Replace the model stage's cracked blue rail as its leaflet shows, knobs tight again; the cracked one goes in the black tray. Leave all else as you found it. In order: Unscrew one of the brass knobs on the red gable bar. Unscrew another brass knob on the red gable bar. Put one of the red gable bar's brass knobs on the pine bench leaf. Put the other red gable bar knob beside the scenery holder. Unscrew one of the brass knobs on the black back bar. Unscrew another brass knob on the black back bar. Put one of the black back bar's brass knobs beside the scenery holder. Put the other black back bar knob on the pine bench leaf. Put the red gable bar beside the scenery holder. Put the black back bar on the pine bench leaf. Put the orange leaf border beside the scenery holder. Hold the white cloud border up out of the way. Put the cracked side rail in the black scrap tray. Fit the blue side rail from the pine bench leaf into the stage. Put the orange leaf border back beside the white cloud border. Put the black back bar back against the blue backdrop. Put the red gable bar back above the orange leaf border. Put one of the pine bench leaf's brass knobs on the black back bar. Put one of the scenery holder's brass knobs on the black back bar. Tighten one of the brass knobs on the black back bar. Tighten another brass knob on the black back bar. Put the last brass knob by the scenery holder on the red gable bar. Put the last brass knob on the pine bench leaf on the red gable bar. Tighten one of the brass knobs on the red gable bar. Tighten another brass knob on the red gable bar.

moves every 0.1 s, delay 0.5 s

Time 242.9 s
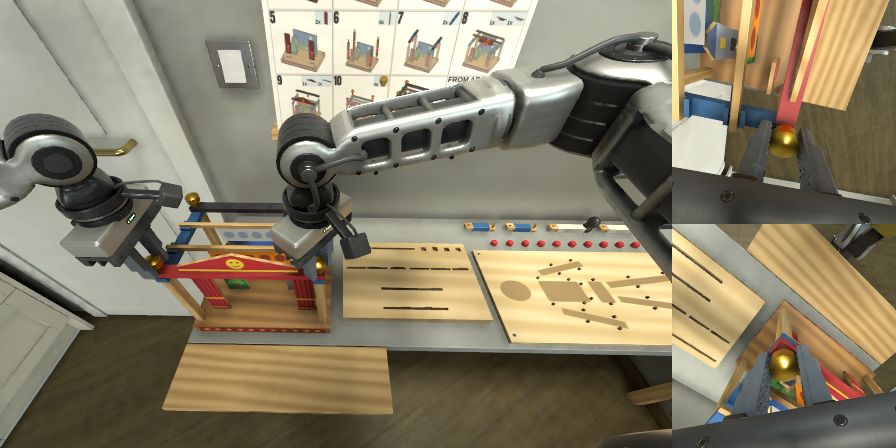C547 R492592309500600499422500437026e563525313 L425592310500600500477500403026e377538257 E493547

R500500500500554500500 L500500500500554500500e499501499
R500500500500554500500 L499500500500554500500
R500500500500550500500 L500500500500550500500
R500500500500531500500 L500500500500531500500
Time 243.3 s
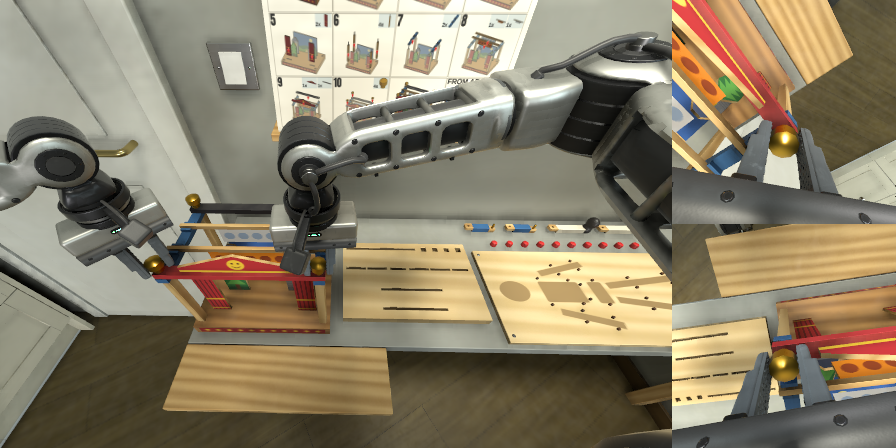C547 R492593309500600500401500513026e563525313 L425593310500600500414500450026e377538257 E493547

R500500500500511500500 L500500500500511500500
hold
hold
R500500500500477500515 L500500500500477500514
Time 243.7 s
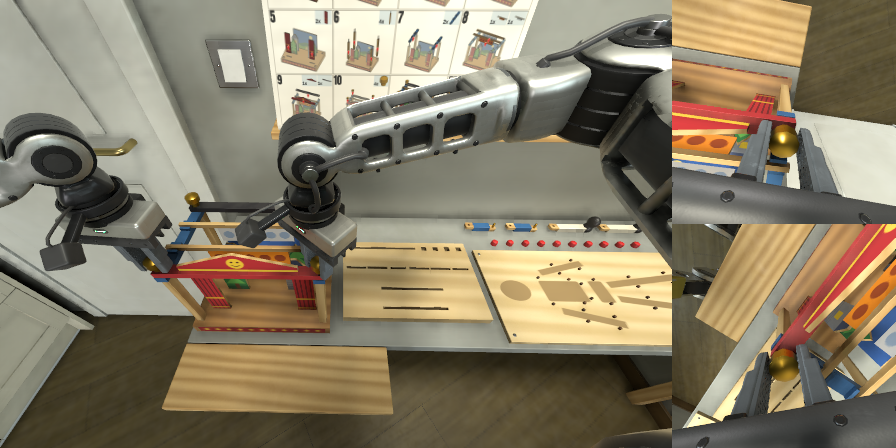C547 R492592309500600500441500581026e563523312 L425593310500600500404500528026e377538257 E493547

R500500500500454500506 L500500500500454500506e499498499
R500500500500447500500 L500500500500447500500
R500500500500447500500 L500500500500447500500
R500500500500446500500 L500500500500447500500
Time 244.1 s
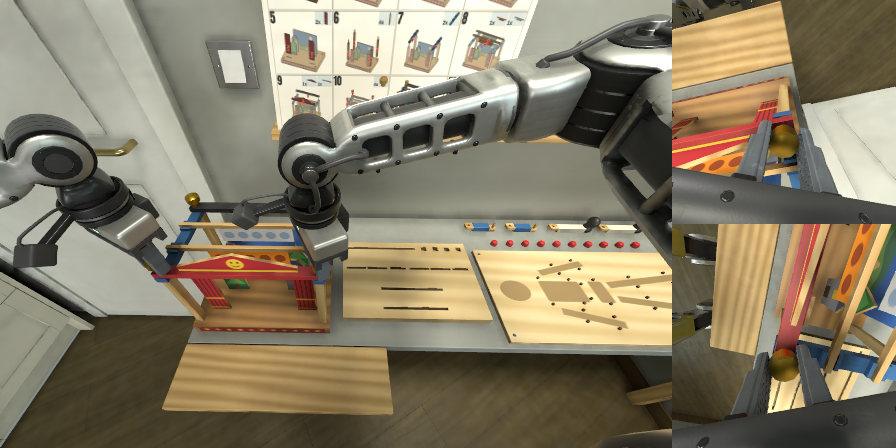C547 R492592309500600500457500590026e563523312 L425592310500600500411500545026e377538257 E493547

R500500501500446500500 L500500500500446500500
R500500500500447501500 L500500500500446500500
R500500500500447501500 L500500500500446500500e500500500
R500500500500446500500 L500500500500446500500
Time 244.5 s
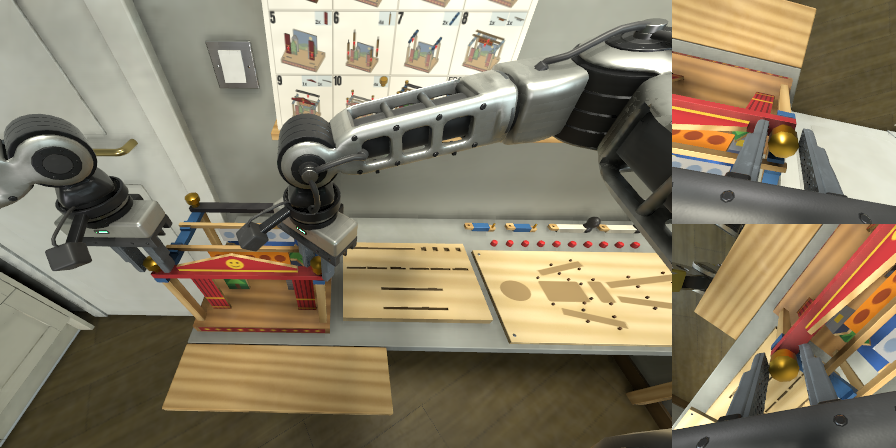C547 R492592309500600499412500547032e563524313 L425592310500600500402500483032e377538256 E493547

R499500500500446500500 L500500500500447500500
R499500500500446500500 L500500499499447500500
R500500500500446500500 L500500500499446500500e500499501
R501500500500447500500 L500500500500446500500
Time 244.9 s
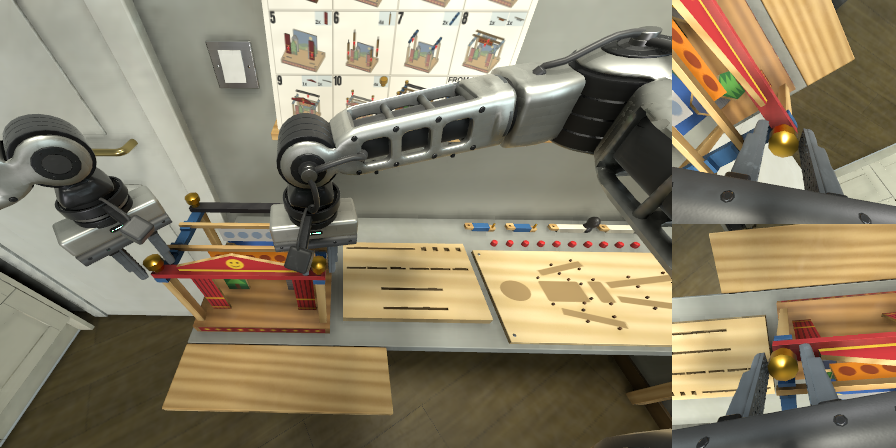C547 R492592309500600500405500468032e564525313 L425593310500600500445500416032e377539256 E493547

R500500500500447500500e501498500 L500499500500446500500
R500500500500446500500 L500500500500447500500
R500500500500446500500 L500500500500447500500
R500500500500446500500 L500500500500446500500
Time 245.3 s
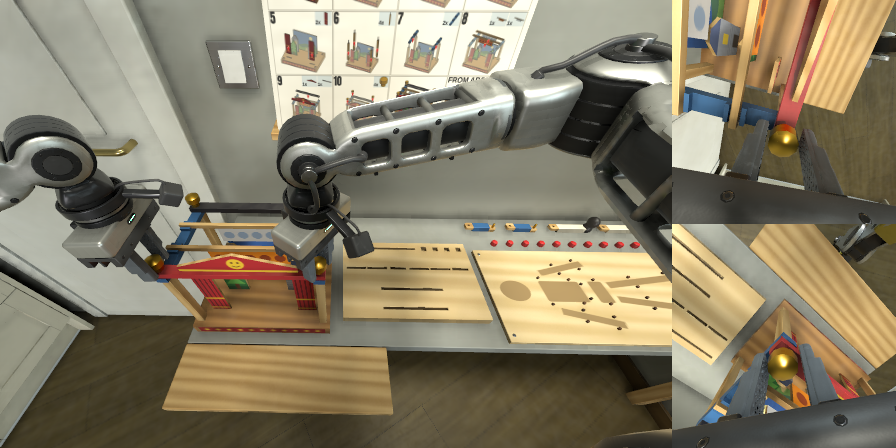C547 R492592309500600500459500409032e563526313 L425593310500600500523500403032e377539257 E493547

R500500500500446500500 L500500500500446500500
R500500500500447500500 L500500500500446500500e499499499
R500500500499447500500 L500500500500447500500
R500500500499446500500 L500500500500447500500
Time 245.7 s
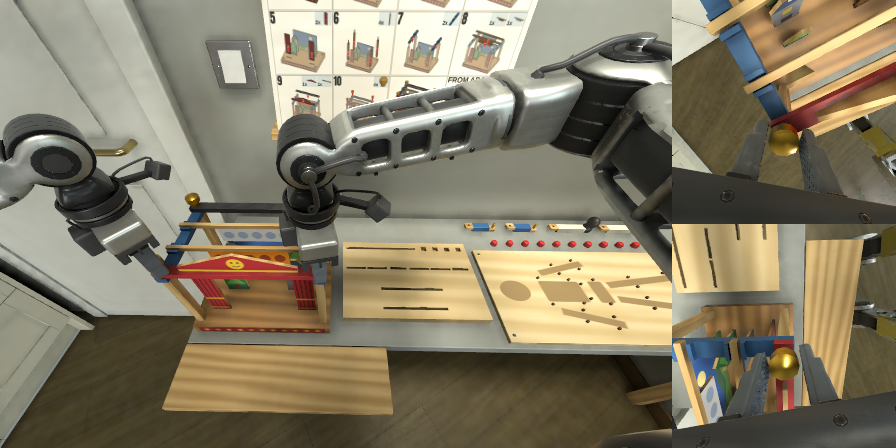C547 R492593309500600500538500408032e563526313 L425593310500600500587500450032e377540256 E493547

R500500500500446500500 L500501500500446500500
R500500500500446500500 L500500500500446500500
R500500500500446500500e501498500 L500500500500446500500
R500500500500447500500 L500500500500446500500
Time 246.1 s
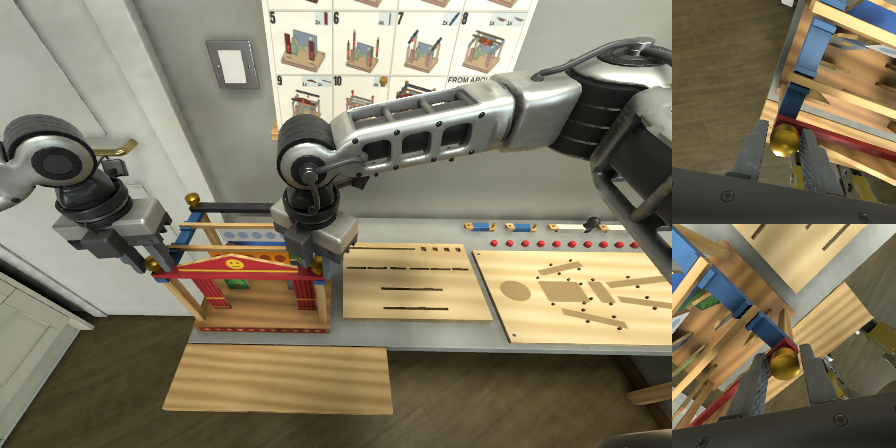C547 R492592309500600500593500464032e564527313 L425592310500600500596500529032e377540256 E493547

R500500500500447500500 L500500500500447500500e499499499
R500500500500446500500 L500500500500447500500
R500500500500454500487 L500500500500454500487
R500500500500492500500 L500500500500491500500
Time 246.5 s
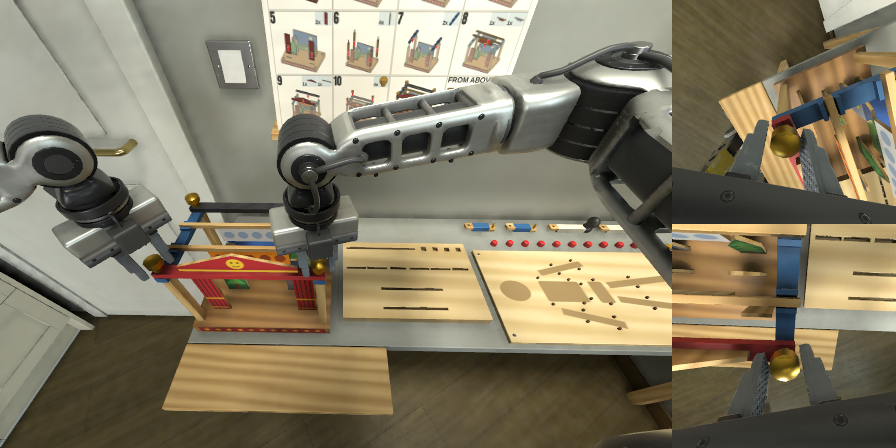C547 R492592309500600500590500544032e564527313 L425593310500600500544500590032e377541256 E493547

R500500500500532500500 L500500500500532500500
R500500500500550500500e501498500 L500500500500550500500
R500500500500553500500 L501500500501554500500
R500500500500554500500 L501500500500554500500
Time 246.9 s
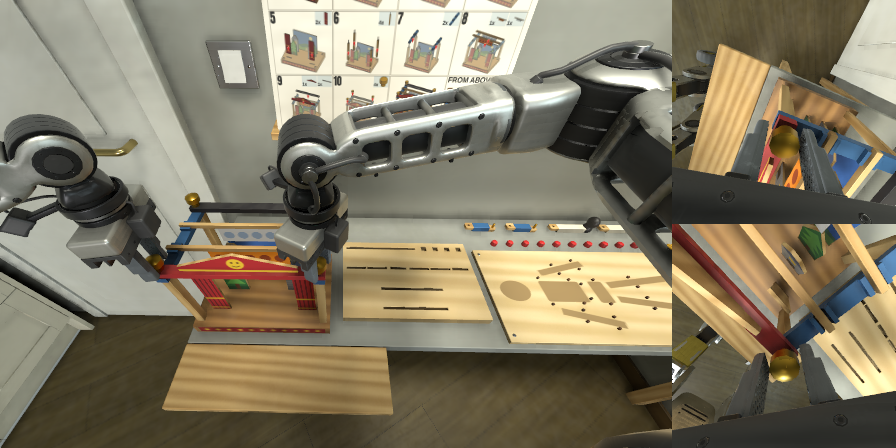C547 R492592309500600500531500595032e564527313 L425593310500600500467500594032e377542256 E493547

R500500500500554500504 L500500500500554500504e499496500
R500500500500554500500e500498500 L500500500500554500500
R500500500500554500500 L500500500500554500500
R500500500500554500500 L500500500500554500500
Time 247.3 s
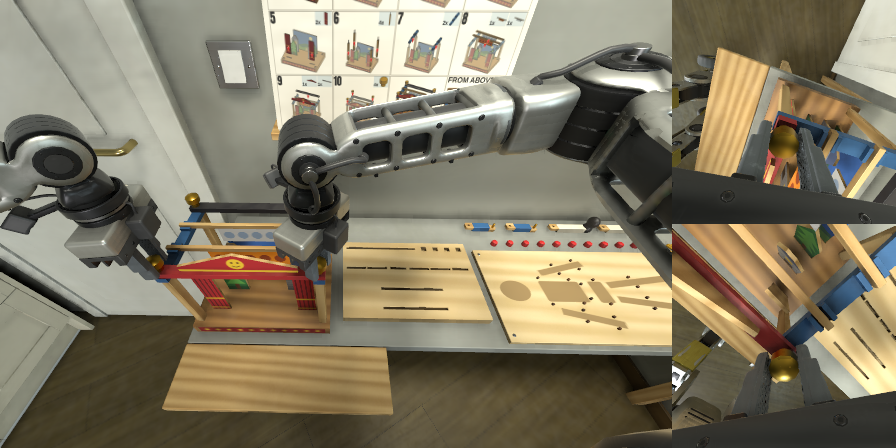C547 R492593309500600500569500572026e564527313 L425593310500600500510500599026e377542256 E493547

R500500500500554500500 L500500500500553500500
R500500500500553500500e500497500 L500500500499553500500
R500500500500553500500 L500500500499554500500
R499500500500554500500 L500500500500554500500
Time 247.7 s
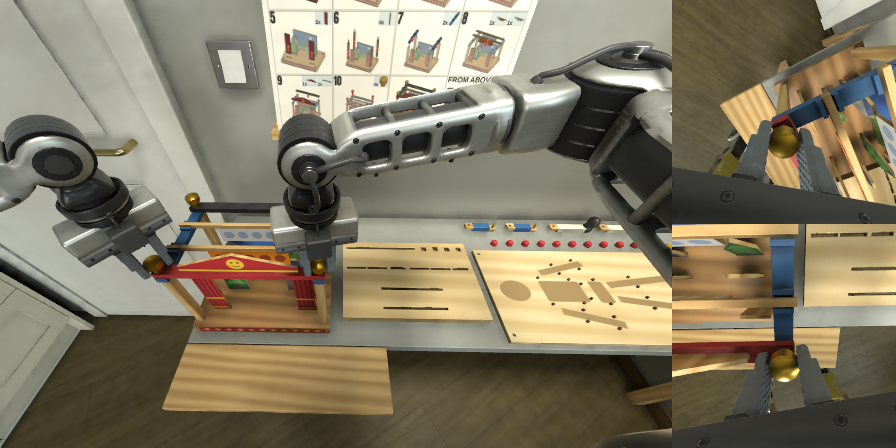C547 R492593309500600500600500499026e564527313 L425593310500600500580500560026e377540256 E493547

R500500500500554500500 L500500500500554500500
R500500500500554500500 L500500500500554500500
R500500500500554500500e500497499 L500500500500554500500
R500500500500554500500 L500500500500553500500e499498500
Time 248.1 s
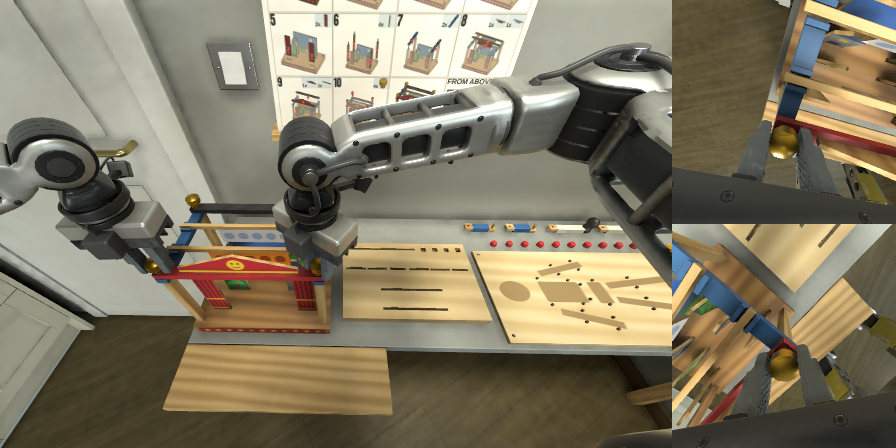C547 R492594309500600500568500427026e564527313 L425594310500600500599500483026e377540256 E493547

R500500500500553500500 L500500500500553500500
R500500500500553500500 L500500500500554500500
R500500500500554500500 L500500499500554500500
R500500500500554500500 L500500500500554500500
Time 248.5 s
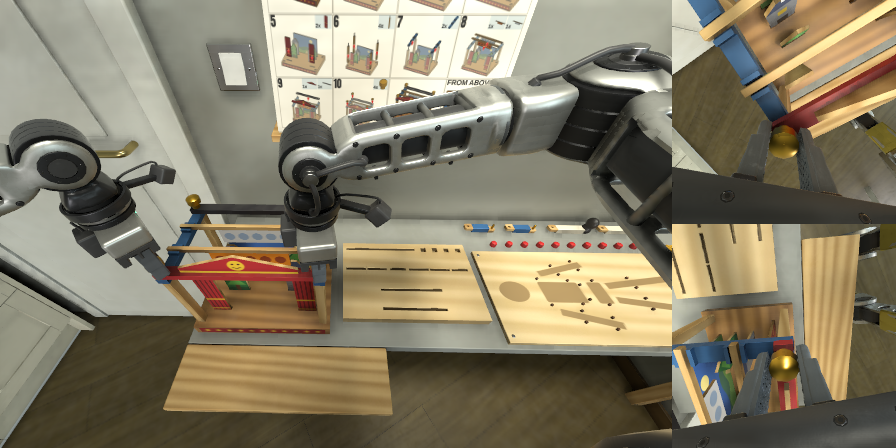C547 R492593309500600499493499400026e563526313 L425593310500600500555500417026e377541256 E493547

R500500500500554500500 L500500500500554500500
R500500500500554500500 L500500500500554500500e500496501
R500500500500554500500 L500500500500553500500
R500500500500553500500 L499500500500553500500
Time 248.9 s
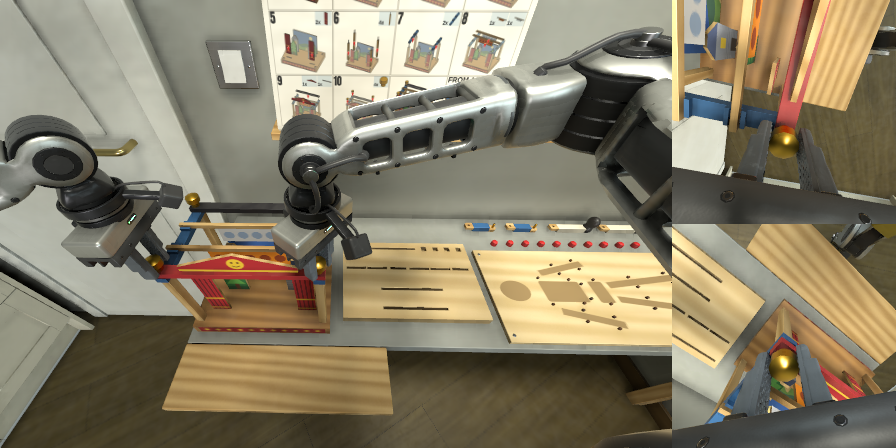C547 R492593309500600500429500429026e563525313 L425593310500600500487500401026e377539257 E493547

R500500500500553500500 L499500500500554500500
R500500500500554500500 L500500500500554501500
R500500500500550500500 L500500500500550501500
R500500500500531500500 L500500500500531500500
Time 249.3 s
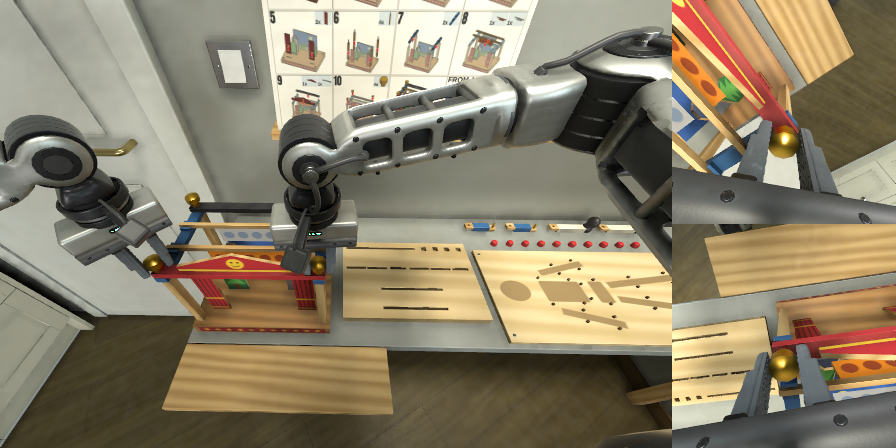C547 R492592309500600500401500514026e563524313 L425592310500600500413500450026e377538257 E493547

R500500500500511500500e499497500 L500500500500511500500
hold
hold
R500500500500477500514 L500500500500477500515
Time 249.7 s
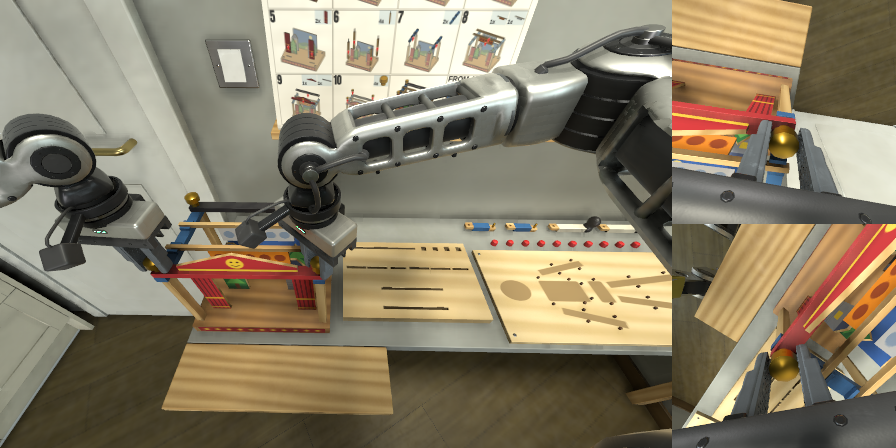C547 R492592309500600500441500581026e563524313 L425592310500600500404500528026e377538257 E493547

R500500500500455500506 L500500500500454500506
R500500500500447500500 L500500500500447501500e499497500
R500500500500447500500 L500500500500447501500
R500500500500447500500 L500499500500447500500
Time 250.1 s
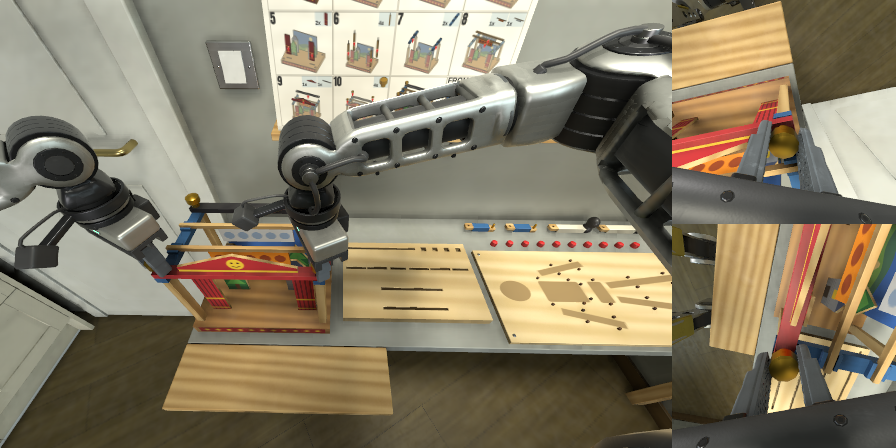C547 R492593309500600500457500590026e563524313 L425593310500600500411500545026e377538257 E493547

R500500500500446500500 L500500500500446500500
R500500500500446500500e501499500 L500500500500446500500
R500500500500446501500 L500500500500446500500
R499500500500446500500 L500500500500446500500
